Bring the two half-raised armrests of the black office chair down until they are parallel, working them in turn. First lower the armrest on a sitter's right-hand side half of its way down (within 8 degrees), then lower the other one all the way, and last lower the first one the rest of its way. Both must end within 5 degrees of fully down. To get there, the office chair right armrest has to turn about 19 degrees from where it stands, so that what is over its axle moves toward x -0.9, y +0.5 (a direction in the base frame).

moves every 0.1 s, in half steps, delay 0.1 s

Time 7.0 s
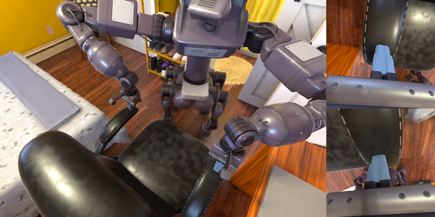C550 R455667392493599491421500562000e402567433 L545645302483596478420500560000e636601337

hold
L498500496
L496500496
L496500496
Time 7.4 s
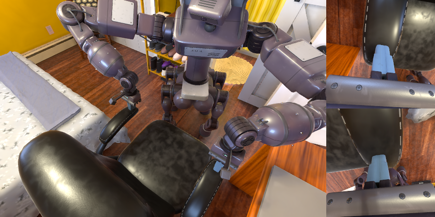C550 R455667392493599491421500562000e401567433 L545645302483596478420500560000e636601336

hold
hold
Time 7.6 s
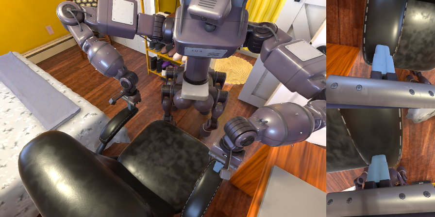C550 R455667392493599491421500562000e401567433 L545645302483596478420500560000e636601336

R496502498 L502512502
R492482498506500496540 L508524508
